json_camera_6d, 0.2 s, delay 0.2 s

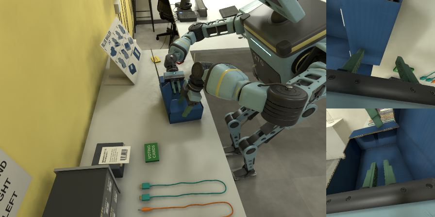R 76 -90 1039, 16 89 -42, -99 12 -11, 16. L 90 -4 884, -32 69 65, 17 72 -68, 75. Base. Camera 1527, -3 -71 -70
{"right": {"position": [0.076, -0.090, 1.039], "rotation": [0.050, -0.436, -0.899, -0.986, 0.121, -0.113], "gripper": 0.016}, "left": {"position": [0.090, -0.004, 0.884], "rotation": [0.932, 0.110, 0.345, 0.166, 0.716, -0.678], "gripper": 0.075}, "base": [0.000, 0.000, 0.000]}

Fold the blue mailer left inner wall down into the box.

{"right": {"position": [0.079, -0.079, 1.049], "rotation": [0.025, -0.462, -0.887, -0.984, 0.143, -0.102], "gripper": 0.018}, "left": {"position": [0.089, 0.007, 0.893], "rotation": [0.914, 0.020, 0.406, 0.174, 0.883, -0.436], "gripper": 0.054}, "base": [0.000, 0.000, 0.000]}
